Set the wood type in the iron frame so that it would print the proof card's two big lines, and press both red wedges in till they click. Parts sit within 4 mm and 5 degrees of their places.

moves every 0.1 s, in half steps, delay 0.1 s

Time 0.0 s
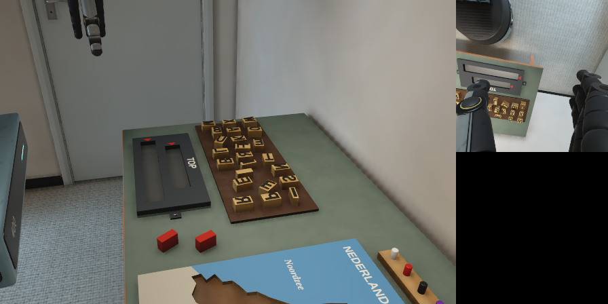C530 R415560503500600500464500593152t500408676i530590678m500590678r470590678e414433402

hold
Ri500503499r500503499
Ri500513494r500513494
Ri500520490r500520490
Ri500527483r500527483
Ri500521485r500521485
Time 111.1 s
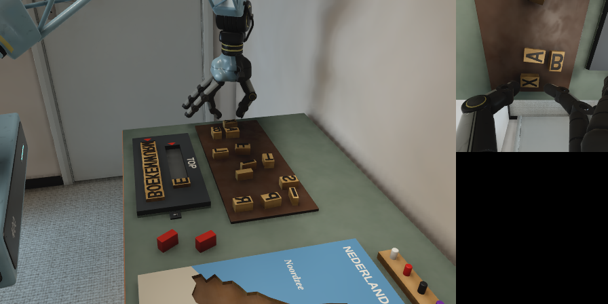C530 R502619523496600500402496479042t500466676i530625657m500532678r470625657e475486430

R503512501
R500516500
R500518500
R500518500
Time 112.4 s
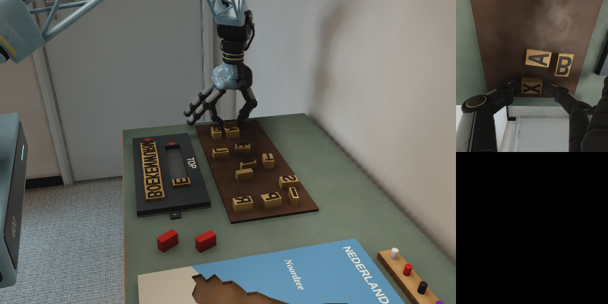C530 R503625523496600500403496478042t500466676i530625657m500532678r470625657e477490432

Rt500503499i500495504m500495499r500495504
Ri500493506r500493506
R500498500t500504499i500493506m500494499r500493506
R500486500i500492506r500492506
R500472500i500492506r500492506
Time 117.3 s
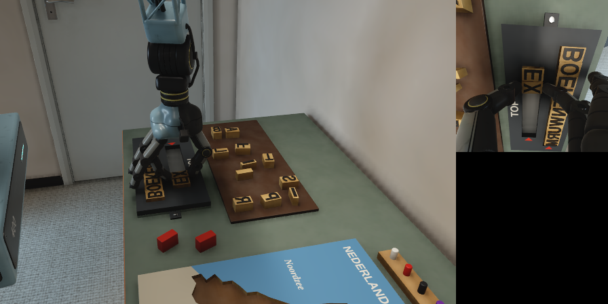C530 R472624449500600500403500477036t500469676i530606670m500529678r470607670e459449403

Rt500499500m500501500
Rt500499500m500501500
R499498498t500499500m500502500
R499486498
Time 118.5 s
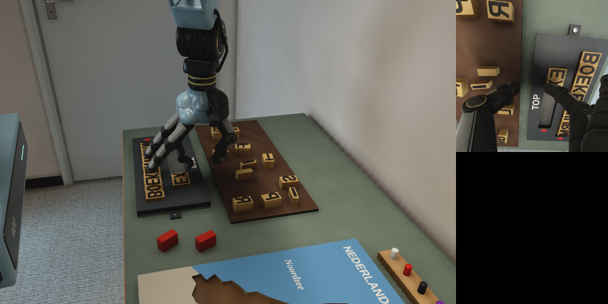C530 R489616451498600500403498474042t500466676i530622659m500532678r470623659e467450392

R596506511499496503500
R570512509
R547514505
R522510505
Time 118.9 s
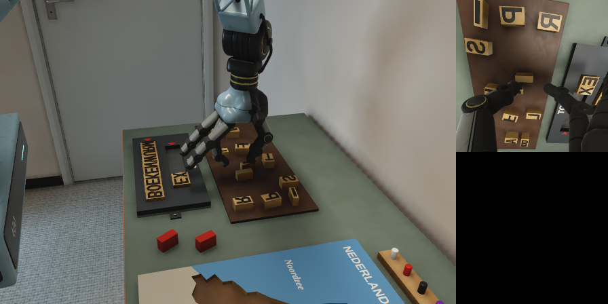C530 R508617453495600499404495471042t500466676i530624657m500532678r470624657e479458388

hold
hold
R499500498
hold
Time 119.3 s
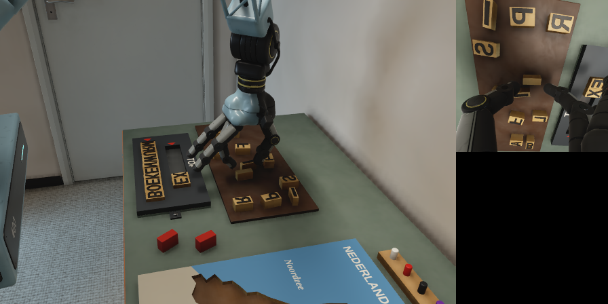C530 R511619453496600499404496471042t500466676i530624657m500532678r470624657e481460389

R499506498500498500500
R499512498
R499520498
R499522498
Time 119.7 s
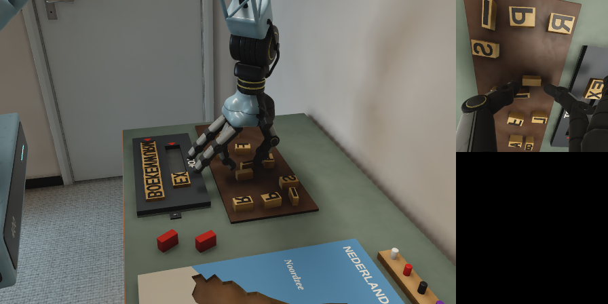C530 R511620453496600499405496470042t500466676i530624657m500532678r470624657e481460389

R499522498
R500518500
hold
hold
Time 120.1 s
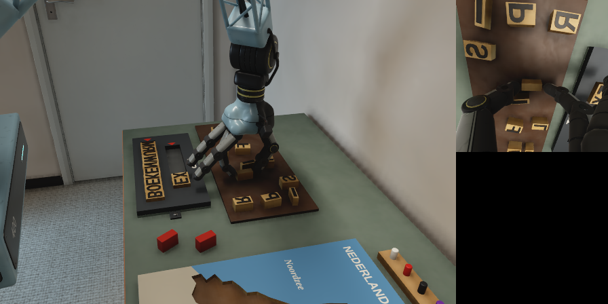C530 R511624453496600499405496470042t500466676i530624657m500532678r470624657e483463391

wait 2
Rt500501500m500498500
Rt500504500m500495500
Rt500503499i500499501m500496499r500498502
Rt500501500i500501499m500499500r500501500
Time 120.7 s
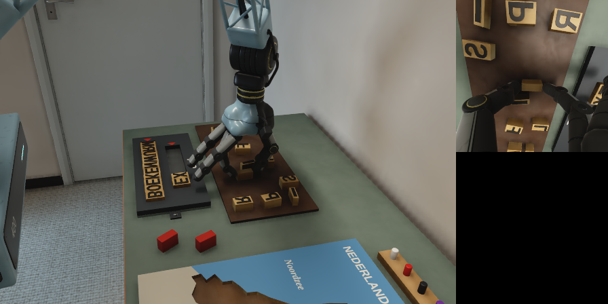C530 R511625453496600499405496470038t500468676i530624657m500529678r470624657e483463391

Rt500501500i500501500m500498500r500500501
Rt500503500i500495504m500494499r500496504
Ri500493506r500493506
R500488500t500504499i500493506r500493506
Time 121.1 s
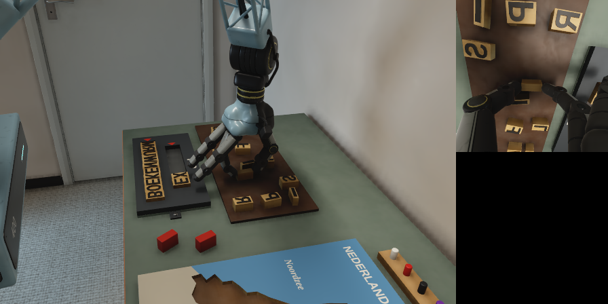C530 R511625453496600499405496470036t500468676i530620661m500528678r470622659e483463391

R500476500i500498502m500494499r500493505
R494466499t500504499r500495504
R487466499i500499500r500495503
R467472500t500504499r500495503e473474499
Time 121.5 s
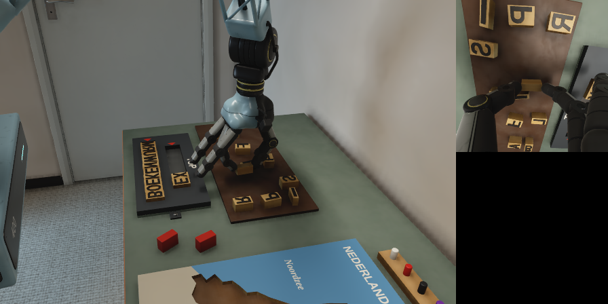C530 R510620453496600499405496470036t500469676i530615665m500528678r470615665e482460389

R446482502499502503500i500498502e469476508
R422492506499504506500i500494504r500495503
R410498505498504508500
R401500506497506509500i500498501r500496502
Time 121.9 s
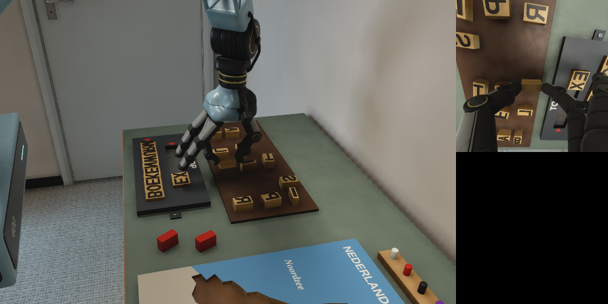C530 R500617454495600499404495472036t500469676i530612667m500528678r470609669e476455390

R399500507497506509500i500498501
R408500506498506508500
R422504501500504507500i500497502
R442510500499502506500
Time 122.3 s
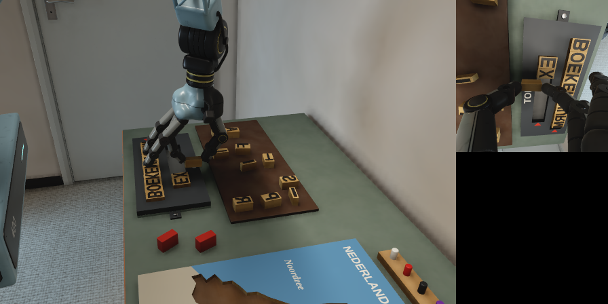C530 R478617455489599498403489476036t500469676i530607670m500528678r470605671e470452393

R461512502
R481508503
hold
hold
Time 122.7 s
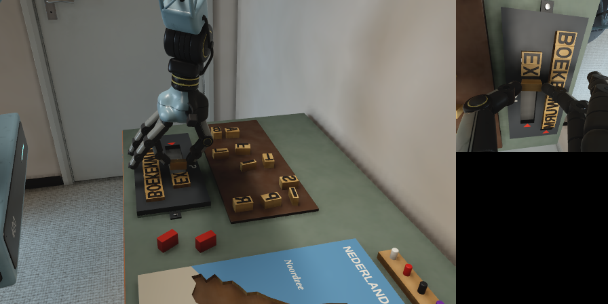C530 R471619455487599497404487477036t500469676i530606671m500528678r470605671e468452396

R499510498498500501500
R496518498
R497520499497502499500
R500514500
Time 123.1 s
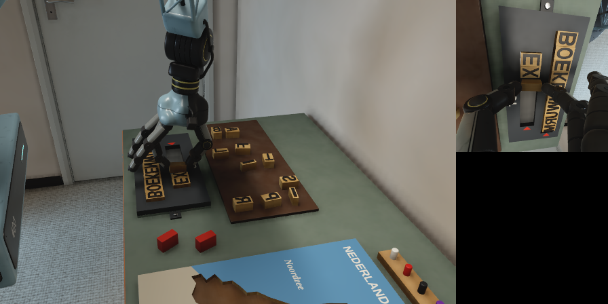C530 R470621455486599497404486477036t500469676i530606671m500528678r470605671e469453397

R503508501
R507504500
R504502499
R502504499
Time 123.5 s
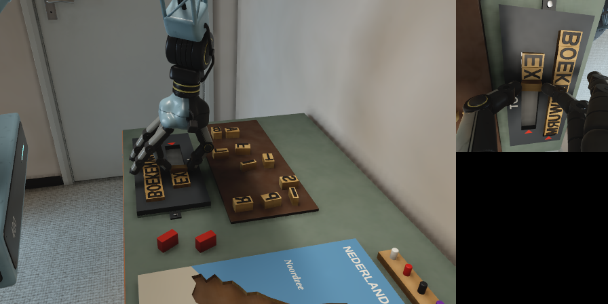C530 R471623455487599496403486478036t500469676i530606671m500528678r470605671e470455399

R498506497501500494500
R496506493503500491500
R494504492503500486500
R497504492503500486500
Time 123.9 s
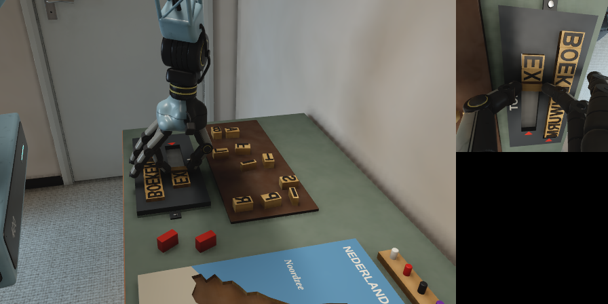C530 R471624454491600498403491478035t500469675i530606671m500528678r470605671e468454400

R497506495503500486500
R496506498502500489500
R496504498500500493500
hold
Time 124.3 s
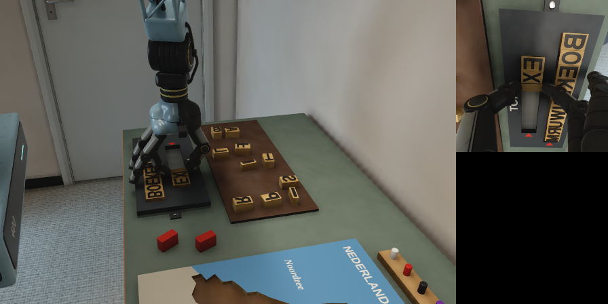C530 R470624453500600500403500478035t500469675i530606671m500528678r470605671e460451405

hold
Rt500503500m500496499
Rt500501500m500498500
Rt500499500m500501500
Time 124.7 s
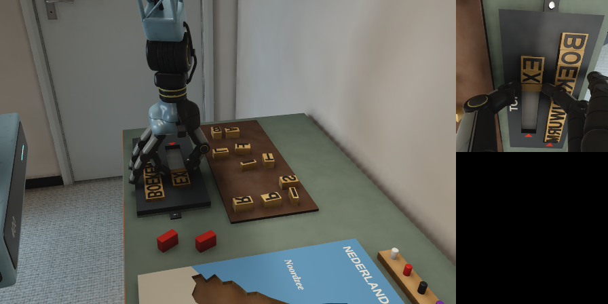C530 R470624453500600499402500478035t500469676i530606671m500528678r470605671e458450406

hold
Rt500499500m500501500
Rt500499500m500502500
Rt500497500m500503500
hold
R500500500t500497500m500503501
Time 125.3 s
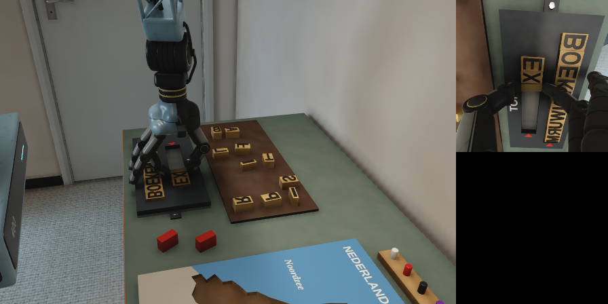C530 R470624453501600499402501478038t500467676i530606671m500529678r470605671e458450406

R500488500m500504501
R501476502
R507466507t500501500i500504497r500505497
R518466517i500511492r500511493
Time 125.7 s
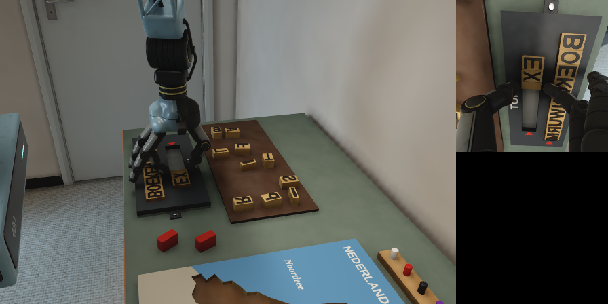C530 R470622453501600499402500478044t500465676i530606671m500532678r470605671e458449404

R536474533501500502500i500514490m500499500r500514490
R555486550501500504500i500513491r500511492e532520498
R570496562501502504500i500509493r500508494e546534508
R577498569501502504500r500505496e551540512
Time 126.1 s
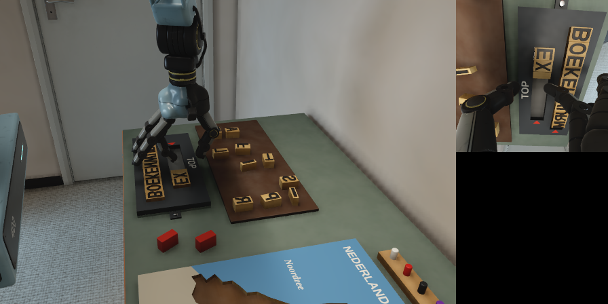C530 R477617459499600499403499478043t500466676i530619662m500532678r470618662e461449401

R574500564r500504497
R563506559502500503500
R546512544i500501499
R533514528
